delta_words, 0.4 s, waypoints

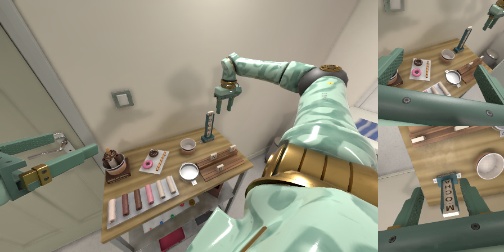R 177 317 566, 1 100 0, -91 1 -42, 56. L -239 175 175, 28 34 90, 96 -3 -28, 110. Base. Camera 615, 0 59 80, 100 0 0

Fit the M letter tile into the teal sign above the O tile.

done
